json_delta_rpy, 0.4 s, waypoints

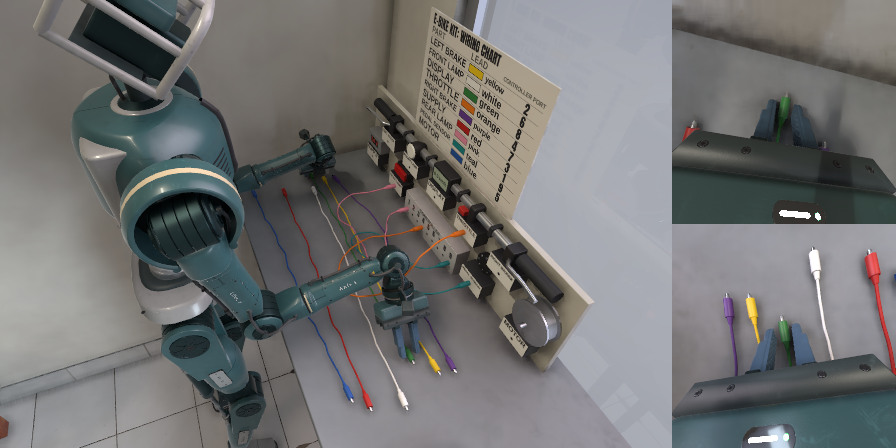R 424 -349 19, -1 -57 -82, -100 0 1, 23. L 430 339 18, -1 58 -82, 100 0 -1, 23. Base. Camera 89 -765 908, 26 67 -70, 93 -36 0

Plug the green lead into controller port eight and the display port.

{"right": {"position": {"x": -0.9, "y": 0.4, "z": -6.0}, "rotation": {"roll": 0.0, "pitch": -0.1, "yaw": 0.1}}, "left": {"position": {"x": 0.2, "y": 0.4, "z": -4.3}, "rotation": {"roll": 0.1, "pitch": -0.3, "yaw": 0.1}}}
